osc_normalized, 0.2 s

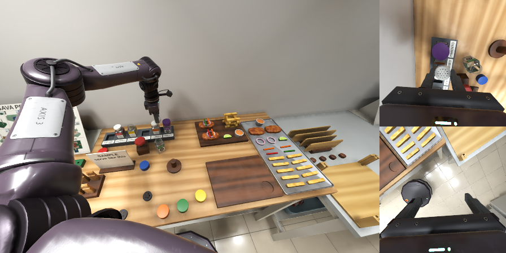R 362 -506 269, 0 0 -100, 0 -100 0, 110. L 578 388 149, 0 0 -100, -86 -51 0, 38. Base. Head 20 44. Camera 133 28 620, 67 25 -70, 34 -94 0

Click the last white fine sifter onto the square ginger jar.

[0.000, 0.002, 0.001, 0.000, 0.000, 0.000, -1.00, -0.147, 0.303, -0.020, -0.004, -0.001, -0.020, 0.64, 0.000, 0.000, 0.000, 0.000, 0.000]
